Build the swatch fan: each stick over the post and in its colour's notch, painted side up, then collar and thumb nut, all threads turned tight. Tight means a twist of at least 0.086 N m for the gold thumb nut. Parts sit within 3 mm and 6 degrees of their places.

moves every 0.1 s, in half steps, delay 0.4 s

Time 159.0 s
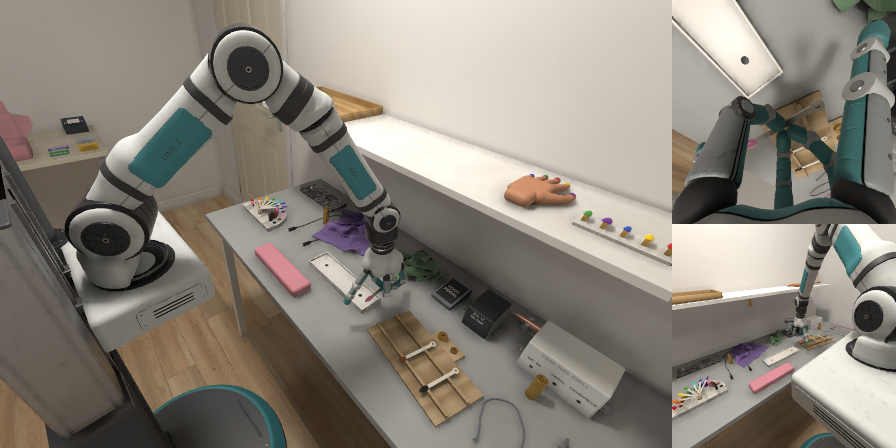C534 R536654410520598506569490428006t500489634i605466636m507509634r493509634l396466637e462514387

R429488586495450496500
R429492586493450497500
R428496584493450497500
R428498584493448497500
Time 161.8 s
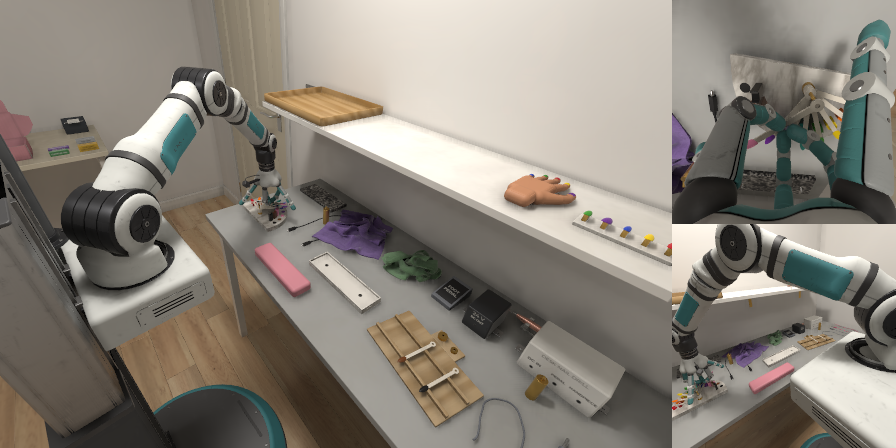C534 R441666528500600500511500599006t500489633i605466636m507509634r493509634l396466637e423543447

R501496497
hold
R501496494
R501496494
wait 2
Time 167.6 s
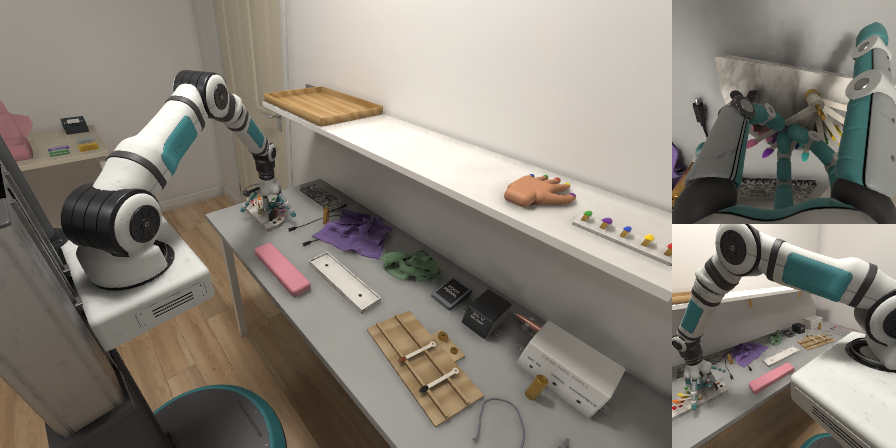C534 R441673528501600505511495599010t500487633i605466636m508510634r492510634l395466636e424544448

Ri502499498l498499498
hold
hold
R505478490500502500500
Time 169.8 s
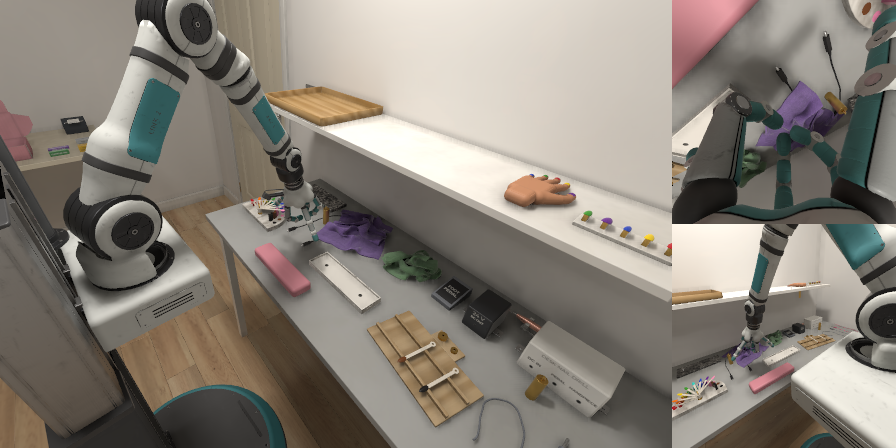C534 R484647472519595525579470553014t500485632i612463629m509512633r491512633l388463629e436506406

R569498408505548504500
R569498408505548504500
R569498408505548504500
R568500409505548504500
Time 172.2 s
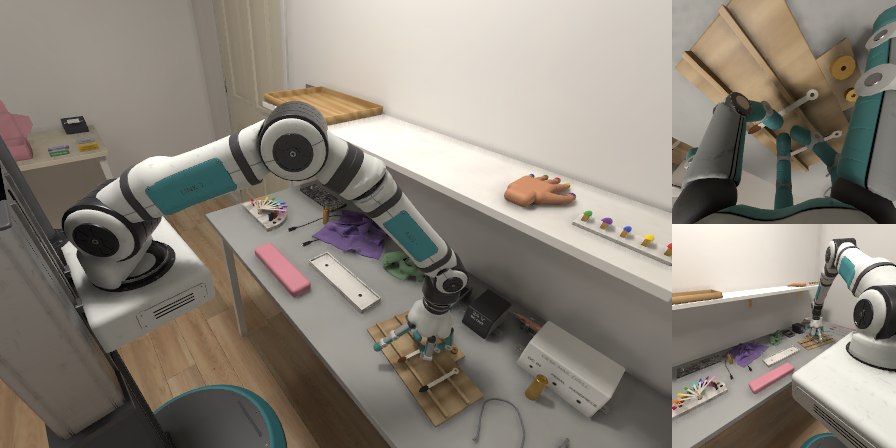C534 R562673372499600500546501411014t500485632i612463629m509512633r491512633l388463629e486542370

hold
R497498502
hold
R497498502
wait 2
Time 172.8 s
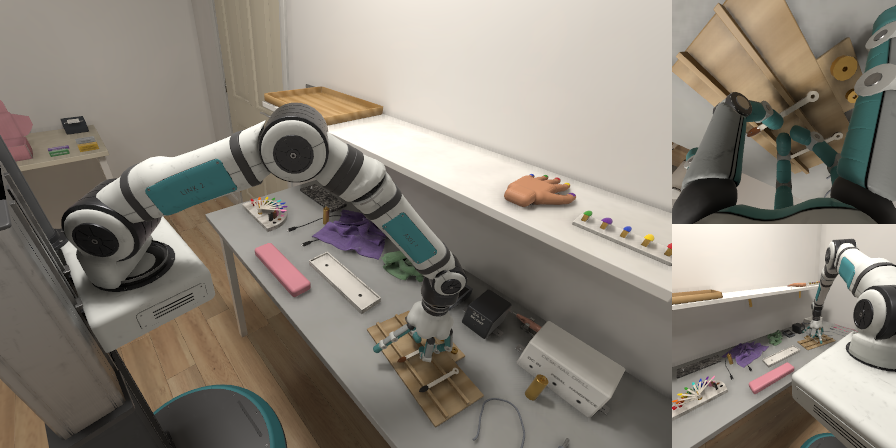C534 R562673372500600500546500411014t500485632i612463629m509512633r491512633l388463629e486542370

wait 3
R497510499500502500500
R497522499
R497526499
R498522501
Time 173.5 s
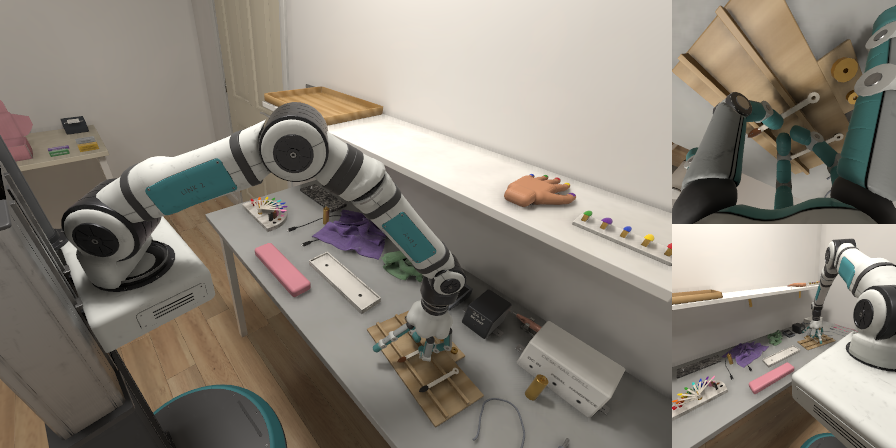C534 R562673373500600500546500411014t500485632i612463629m509512633r491512633l388463629e486542370

R497512499
R497502499
hold
hold
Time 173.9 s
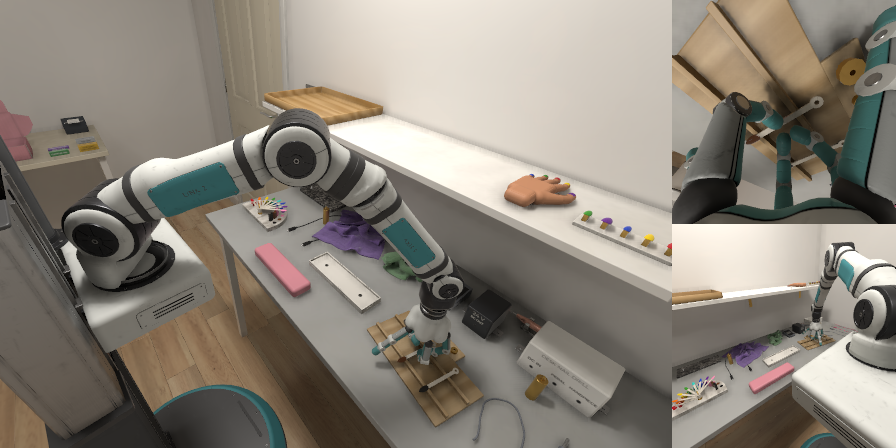C534 R562678373500600500546500411014t500485632i613463629m509512633r491512633l388463629e488545371

R498498501t500501501m498498500r501499500
Rt500505501m497495500r503496500
Rt500505500m497495499
Rt500506499m496495499r503496499
Rt500506499m496495500r504496499
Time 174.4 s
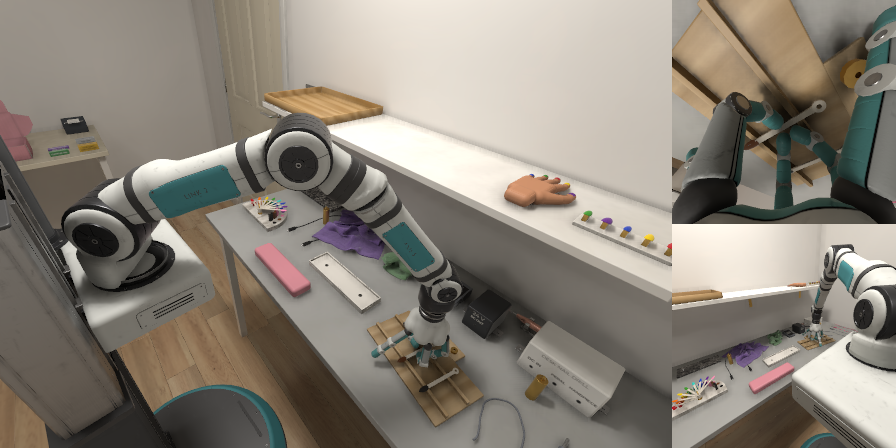C534 R562679373500600500546500411014t500485632i612463629m509512633r491512633l388463629e488546370

Rt500502498i499500501m498498498r502498498l501500501
R497498499t500502497i496501504l504501504
R497492499i495502505l506502505
R497484499t500502498i496501503l504502504
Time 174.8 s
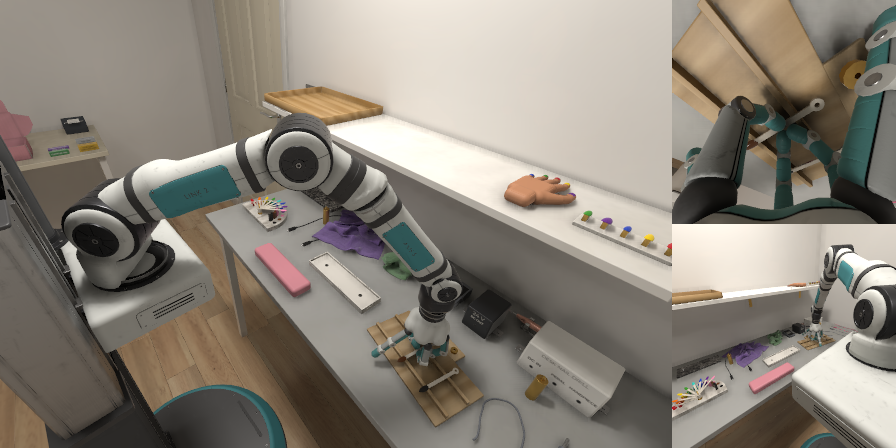C534 R562679373500600500546500411006t500489634i612463629m507509634r493509634l388463629e488546371

R497480499
R497478499l502501502
R500478500i502500499l501500500
R500480500
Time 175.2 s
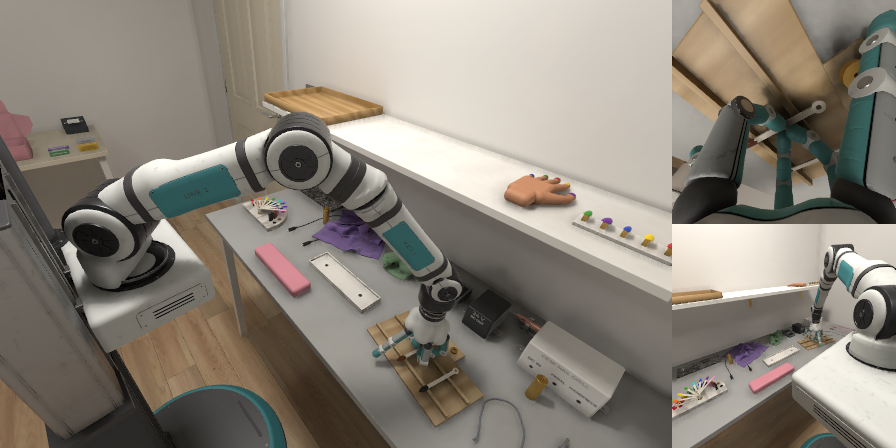C534 R562678373500600500546500411006t500489633i609464633m506508633r493509633l392464633e488545371

R497486499
hold
hold
hold
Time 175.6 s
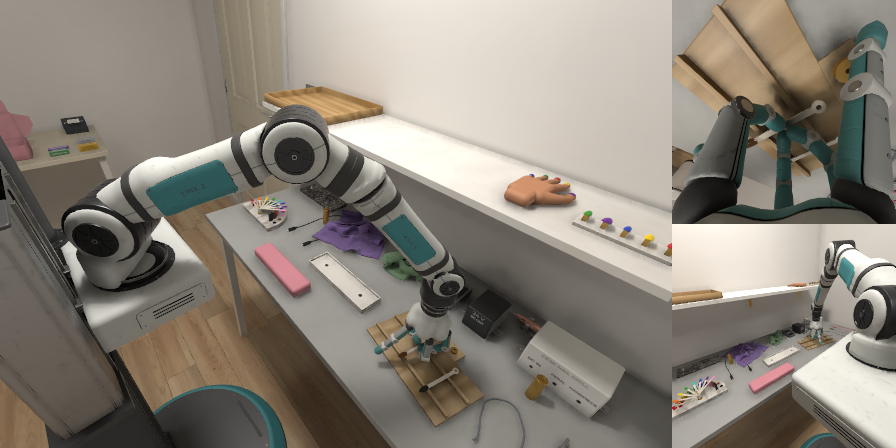C534 R562674373500600500546500411006t500489633i605466636m507508633r493509633l394466635e486543370

R494480506500498500500
R487462513499496498500
R471446533500490493500
R454444554500484486500
R445442566501478480500
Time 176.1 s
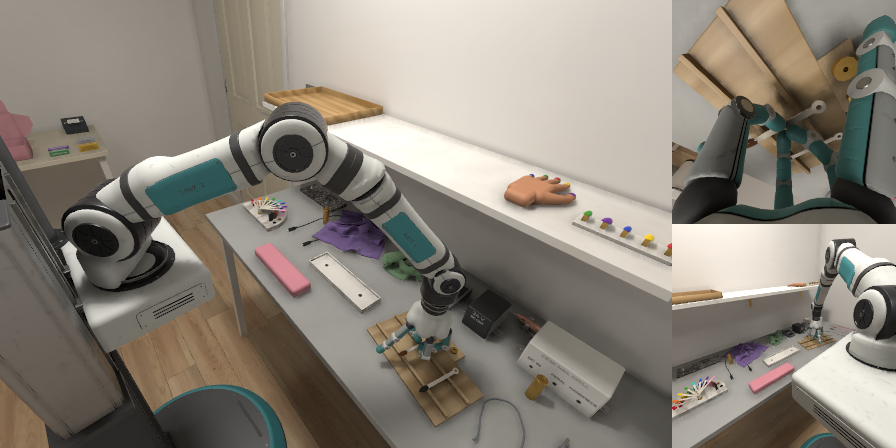C534 R561673373500600500546500411006t500489633i608465634m507508633r493509633l397466638e485541371

R440444569501476476500
R439448568502474473500
R437454569503472475500
R436462574501470480500
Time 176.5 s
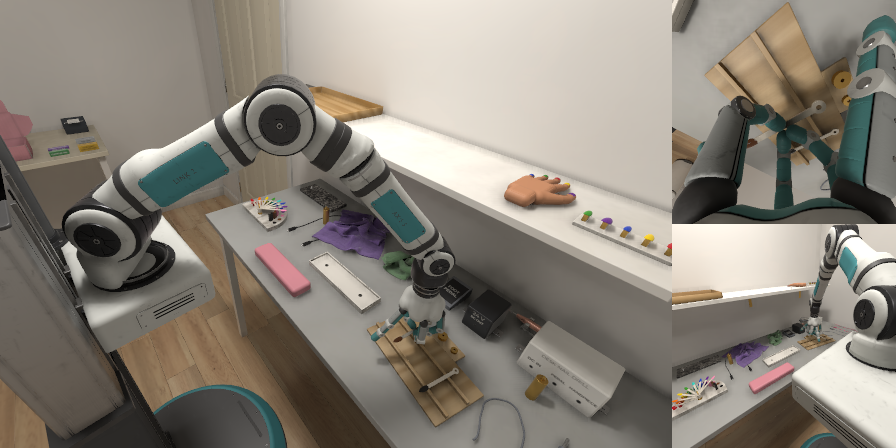C534 R555662381507600500554496416006t500489633i608465634m507508633r493509633l397466638e476526375

R434468578500468486500
R433476581499466491500
R431482582498464497500
R431490582497462499500
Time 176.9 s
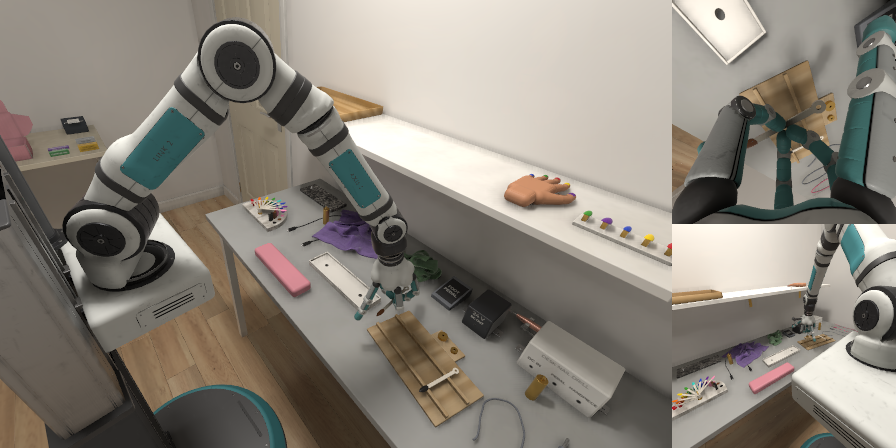C534 R542652397526596505568486428006t500489633i608465634m507508633r493509633l397466638e461511381

R435496580496462500500
R437498579496462500500
R437498579497462499500
R437500576497462499500
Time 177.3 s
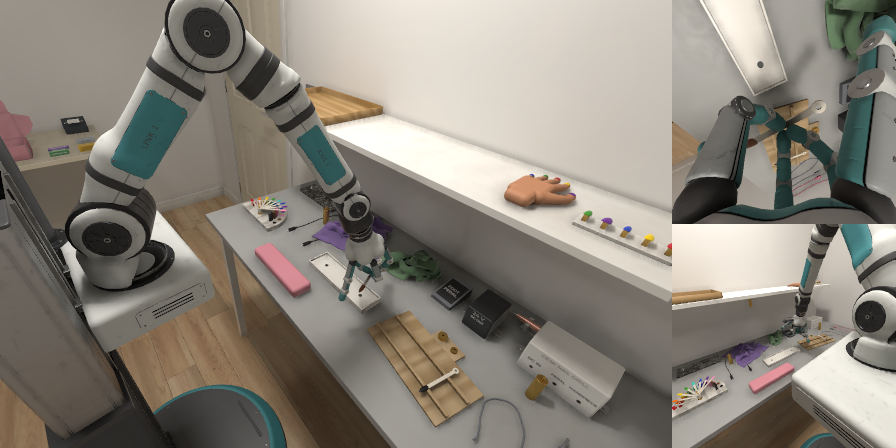C534 R528647415530595511583480448006t500489633i608465634m507508633r493509633l397466638e451506387

R439498575496462498500
R438498573496464498500
R438498573496464498500
R439498572499462498500
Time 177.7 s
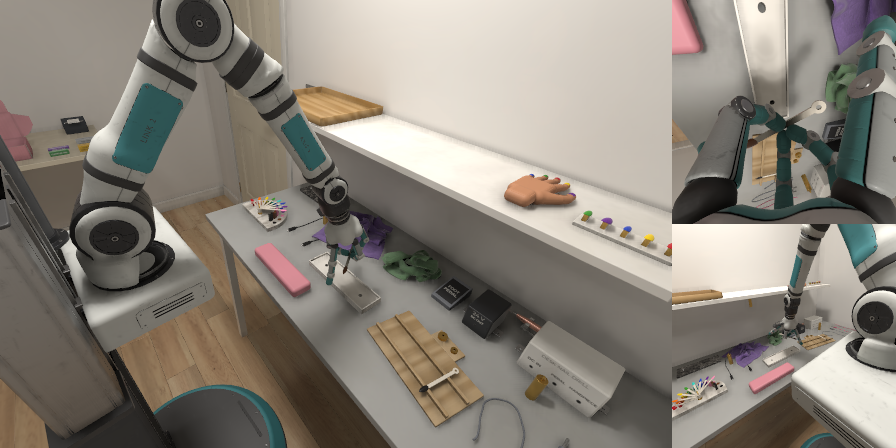C534 R514647432527595515594478474006t500489633i608465634m507508633r493509633l397466638e446505393

R440498574499462498500
R439498575498462497500
R439498575498462497500
R439500575498462497500
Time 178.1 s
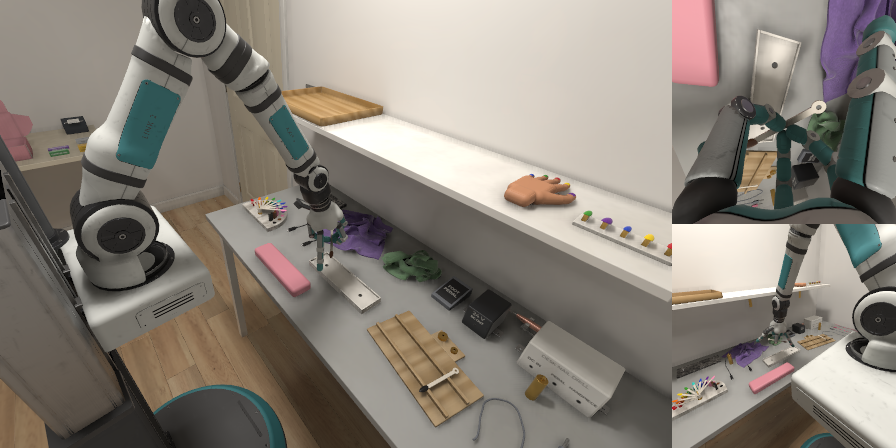C534 R501647449524595519597475502006t500489633i608465634m507508633r493509633l397466638e440504399

R437500576498462497500
R435498577500462496500
R435498580500464496500
R433502581500464496500
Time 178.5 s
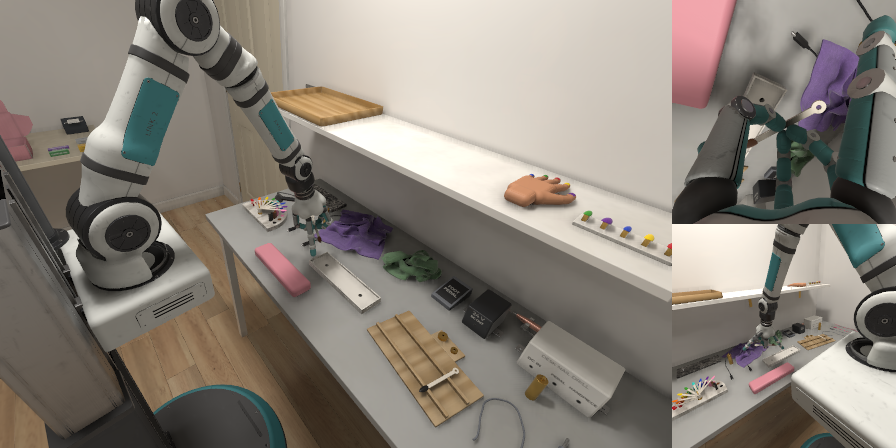C534 R488647466520595523592473530006t500489633i608465634m507508633r493509633l397466638e436505406

R431508582498464497500
R433512581493464500500
R435518580485466503500
R440522577479470504500
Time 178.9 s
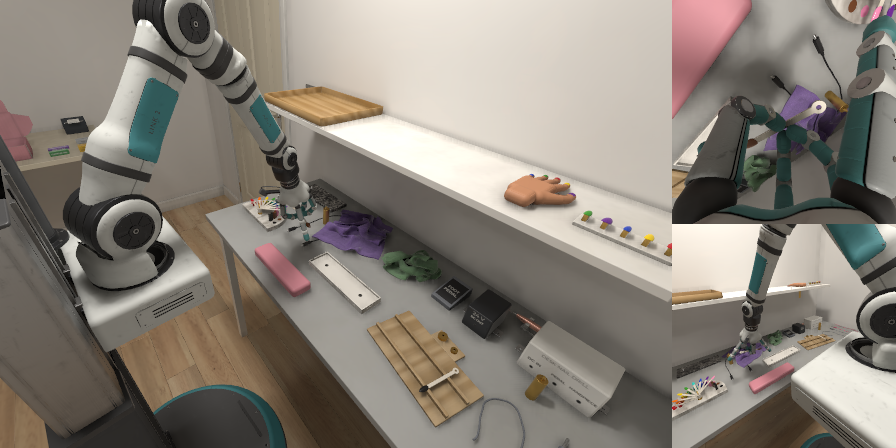C534 R474647483517595527579471554006t500489633i608465634m507508633r493509633l397466638e431508413

R443526574475474506500
R442532573474476505500
R442538573474476505500
R446538568479478504500
